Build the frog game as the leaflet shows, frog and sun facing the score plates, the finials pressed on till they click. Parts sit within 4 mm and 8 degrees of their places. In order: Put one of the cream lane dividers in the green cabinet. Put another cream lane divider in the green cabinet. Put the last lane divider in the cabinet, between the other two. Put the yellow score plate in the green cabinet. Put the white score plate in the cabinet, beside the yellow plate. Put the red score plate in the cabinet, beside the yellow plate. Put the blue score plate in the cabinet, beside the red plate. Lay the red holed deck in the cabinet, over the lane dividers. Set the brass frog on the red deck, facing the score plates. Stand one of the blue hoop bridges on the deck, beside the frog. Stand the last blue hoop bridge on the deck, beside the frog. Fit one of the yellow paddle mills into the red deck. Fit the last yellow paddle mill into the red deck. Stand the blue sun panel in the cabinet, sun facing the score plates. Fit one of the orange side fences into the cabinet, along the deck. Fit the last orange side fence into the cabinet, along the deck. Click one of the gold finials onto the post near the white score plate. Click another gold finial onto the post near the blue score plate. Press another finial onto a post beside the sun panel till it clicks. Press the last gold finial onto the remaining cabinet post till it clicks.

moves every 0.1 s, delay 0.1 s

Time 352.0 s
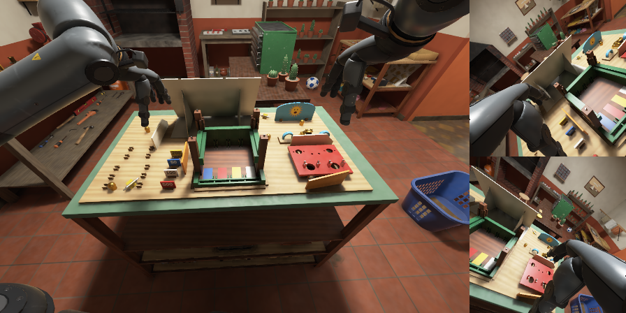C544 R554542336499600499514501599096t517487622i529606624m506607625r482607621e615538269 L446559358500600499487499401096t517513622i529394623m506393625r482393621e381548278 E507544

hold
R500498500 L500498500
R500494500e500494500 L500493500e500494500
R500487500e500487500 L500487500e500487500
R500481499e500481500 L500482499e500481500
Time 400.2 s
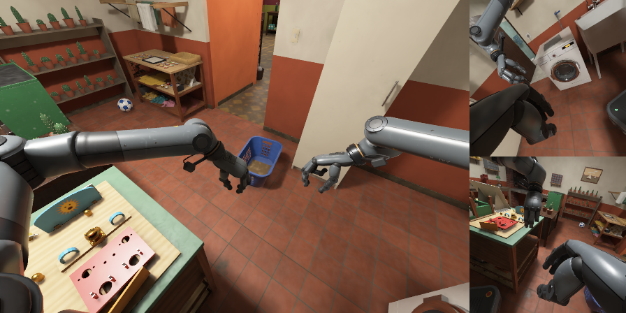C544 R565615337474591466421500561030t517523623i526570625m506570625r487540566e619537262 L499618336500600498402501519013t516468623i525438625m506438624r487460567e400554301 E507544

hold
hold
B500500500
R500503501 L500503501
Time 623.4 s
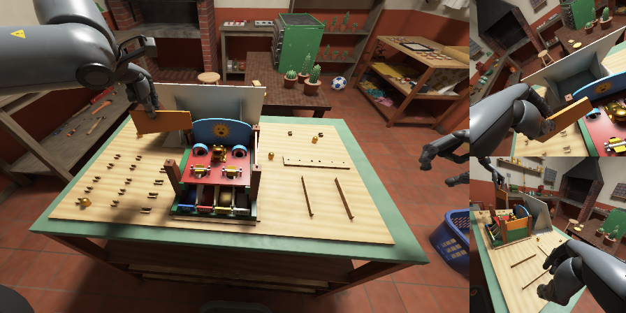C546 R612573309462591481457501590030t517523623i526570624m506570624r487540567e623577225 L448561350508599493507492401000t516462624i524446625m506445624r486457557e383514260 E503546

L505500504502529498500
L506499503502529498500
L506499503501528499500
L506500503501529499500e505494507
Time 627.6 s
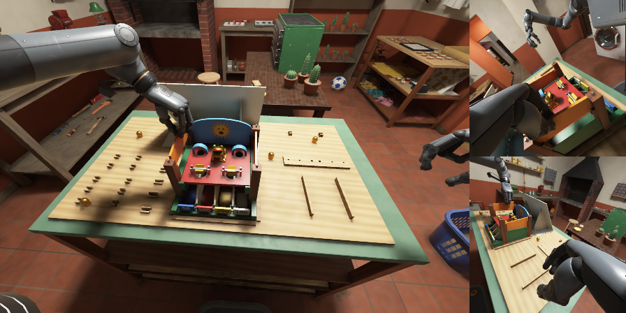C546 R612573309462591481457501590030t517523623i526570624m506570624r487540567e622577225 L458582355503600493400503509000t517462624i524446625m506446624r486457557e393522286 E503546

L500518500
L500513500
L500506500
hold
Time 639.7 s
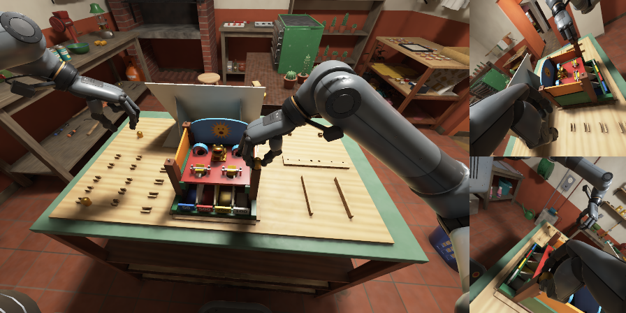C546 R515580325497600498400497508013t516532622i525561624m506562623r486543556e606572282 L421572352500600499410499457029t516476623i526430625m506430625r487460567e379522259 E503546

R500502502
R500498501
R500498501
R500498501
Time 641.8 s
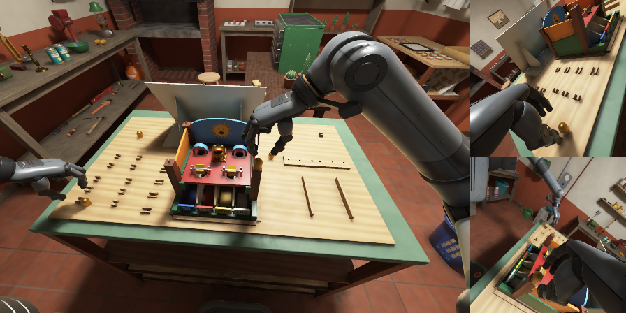C546 R522569327498600497402499518026t517527623i526570624m506569624r487540566e609566281 L379614323501600498444499417036t516480623i526427625m506427625r487460567e377530226 E503546

R549503523501520499500t500497501i500501501m500501501r500500501 L501505499
R551507523501520499500
R549507523501519499500i500502501r500500501 L500500500
R541506520501517499500m500501500
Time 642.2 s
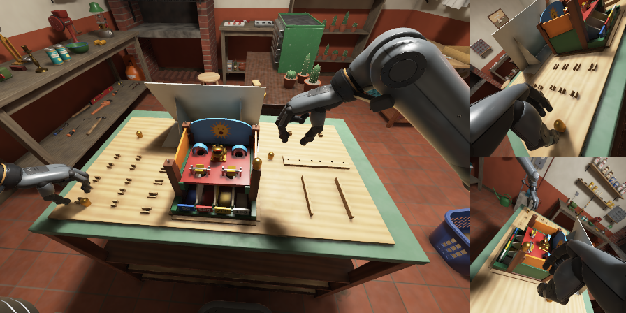C546 R543571337498600498411499546029t517525624i526570625m506570625r487540567e616565269 L378615323501600499444499417036t516480623i526427625m506427625r487460567e376530226 E503546

R532505516500513499500
R518503509500507499500e506494491
Re503495496
hold
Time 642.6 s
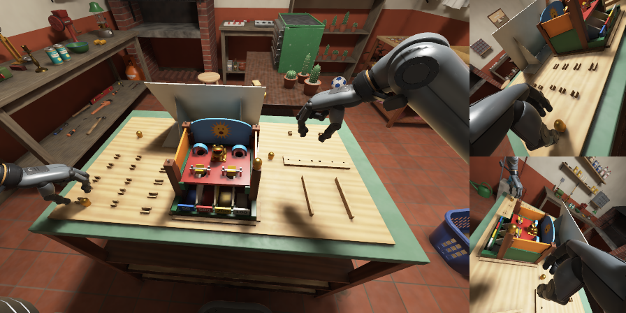C546 R553572342499600499418500557030t517524624i526570625m506570624r487540567e619563265 L378616323501600499444499417036t516480623i526427625m506427625r487460567e376530226 E503546

hold
L500500500
Le500503498
hold
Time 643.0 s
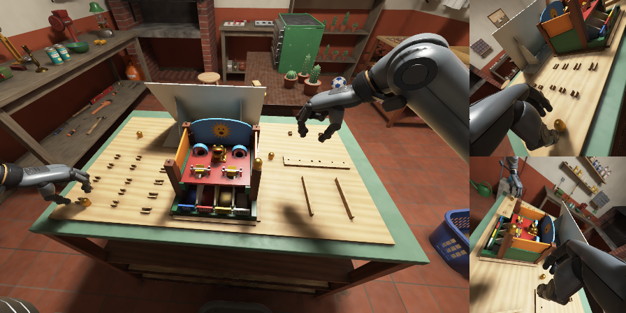C546 R552572341499600499418500557030t517524624i526570625m506570624r487540567e619564265 L379616323501600499444499417036t516480623i526427625m506427625r487460567e376530226 E503546

hold
L502508499500501501500
L503517498
R500500500 L503519499
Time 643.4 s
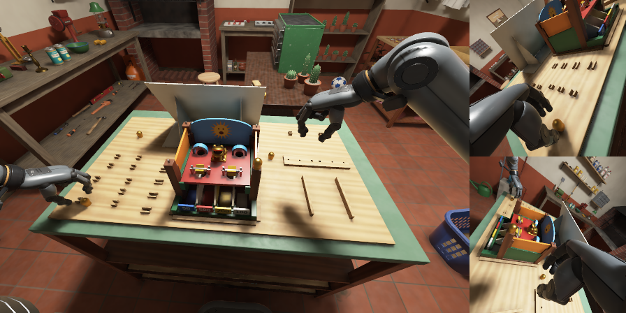C546 R552572342499600499418500557030t517524624i526570625m506570624r487540567e619563265 L379619323500600499443499418036t516480623i526427625m506427625r487460567e376530227 E503546

L501517499
L500510500
hold
L500500500
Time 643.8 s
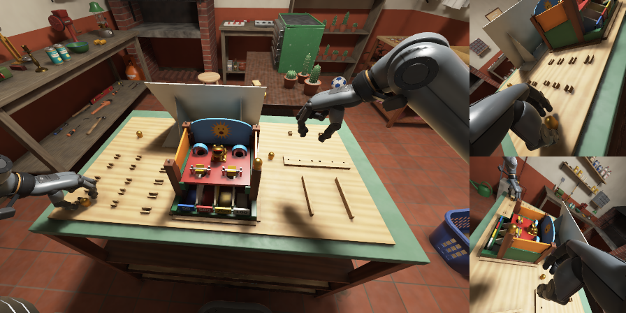C546 R552572341499600499418500557030t517524624i526570625m506570624r487540567e619563265 L380624323500600498443499418036t516480623i526427625m506427625r487460567e376530230 E503546

Lt501496500i500504500m500503500
Lt501494500i499506500m500505500
Li499506500m500505500
Lt500496500i499506500m500505500
Lt500496500i499506500m500505500
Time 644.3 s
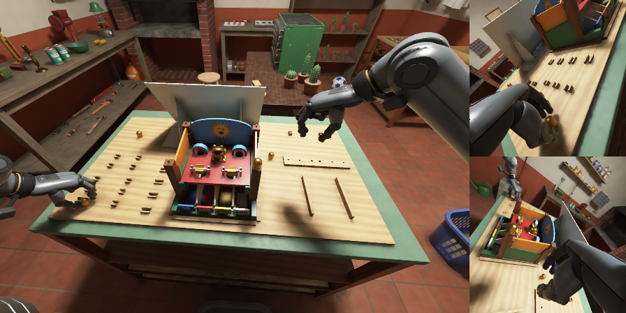C546 R552572341499600499418500557030t517524624i526570625m506570624r487540567e619563265 L380624323500600499443499418025t517474623i525433625m506432625r487460567e376530230 E503546

Li499506500m500505500
Lt500496500i499507500m500505500
Lt500501500i500501499m500505500
Lm500503500
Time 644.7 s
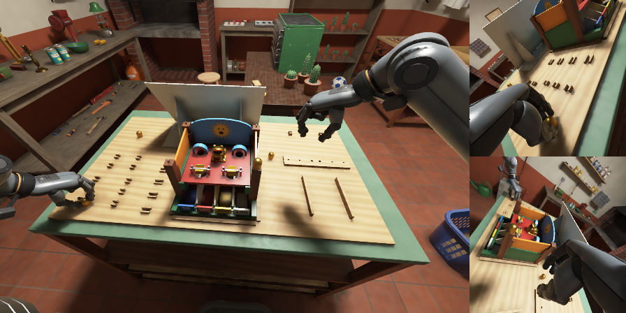C546 R552572341499600499418500557030t517524624i526570625m506570624r487540567e619563265 L379624323500600499443499418018t517473624i525439626m506437625r487460567e376530230 E503546

Lt502479494i499512496m500508496r500500499
Lt504461483i498521492m500515491r500500497
Lt504462483i498521492m500516491
L500499500r500500497
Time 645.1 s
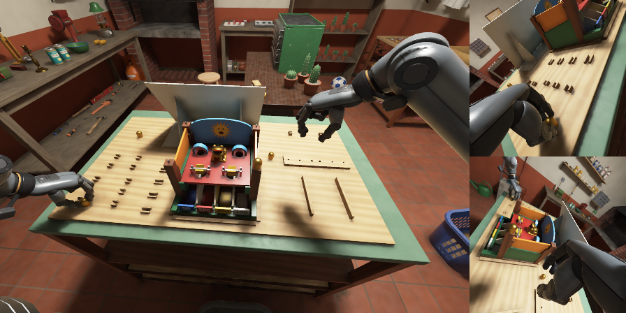C546 R552572341499600499418500557030t517524624i526570625m506570624r487540567e619563265 L379624323500600499443499418015t516471623i525440625m506439624r487460565e376530230 E503546

L500494500t506464484m500517492r500500497
L500488499i498521491r500500497
L500485499r500500497
L500486499
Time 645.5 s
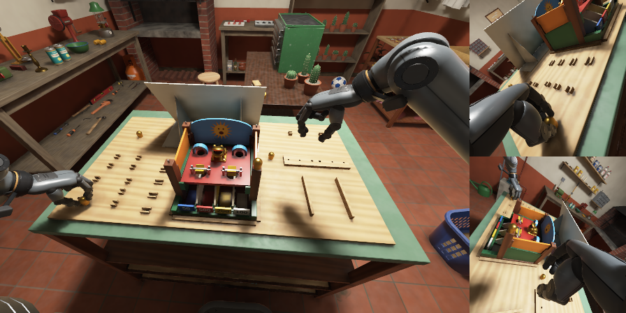C546 R552572341499600499418500557030t517524624i526570625m506570624r487540567e619563265 L379620322500600499443499418014t516470623i525440625m506439624r487460561e376530227 E503546

L500491500r500499497
hold
hold
Lr500499498
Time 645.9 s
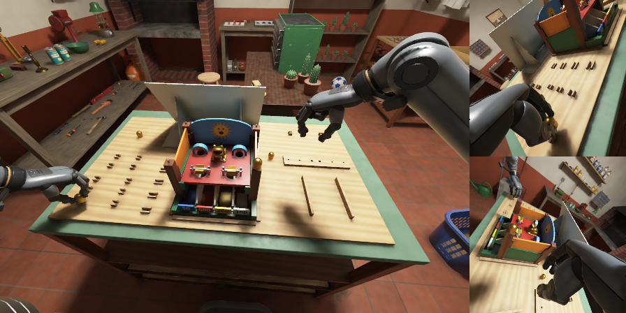C546 R552572341499600499418500557030t517524624i526570625m506570624r487540567e619563265 L379617322500600499443499418014t516470623i525440625m506439624r487459558e376530226 E503546

L501498500
L504486500500501500500
L509473500500504500500
L523466501500510500500
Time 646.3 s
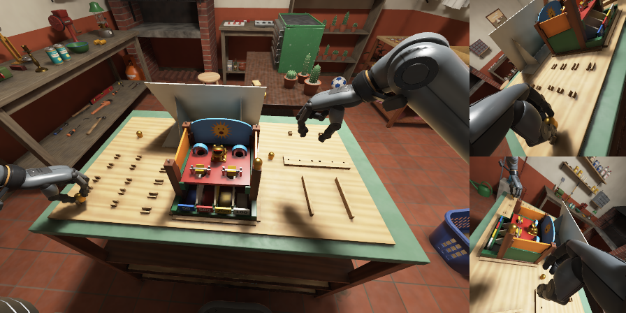C546 R552572341499600499418500557030t517524624i526570625m506570624r487540567e619563265 L380615322500600498443499418014t516470623i525440625m506439624r486458556e377530225 E503546

L539466503500515500500e500503498
L546468504499518499500t508462482i498523490m500518490r500499500e498503504
L548469504499519499500t508458479i498525489m500521489
L549470504499519499500t509454474i498527487m500523487
